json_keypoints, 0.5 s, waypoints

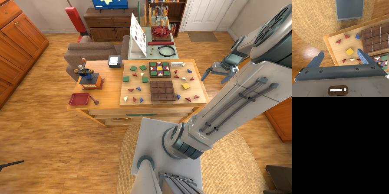R 443 -175 276, 0 0 -100, 0 100 0, 110. Base. Camera -12 162 757, 47 9 -88, 19 -98 0
{"arm": {"points": [442.9, -175.2, 395.7, 442.7, -240.2, 275.7, 442.7, -110.2, 275.7]}, "base": [0.0, 0.0, 0.000]}

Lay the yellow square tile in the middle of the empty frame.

{"arm": {"points": [442.6, -175.1, 395.8, 442.5, -240.2, 275.9, 442.6, -110.2, 275.8]}, "base": [40.3, 3.1, 0.160]}
